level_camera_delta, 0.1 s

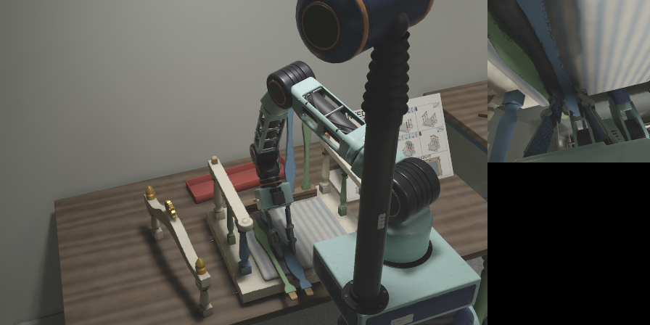R 66 1124 1221, 19 82 -55, 95 0 32, 26. Base. Camera 1169, -3 56 83, 100 5 0

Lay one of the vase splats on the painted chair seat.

R500501500500500500512 B500500500
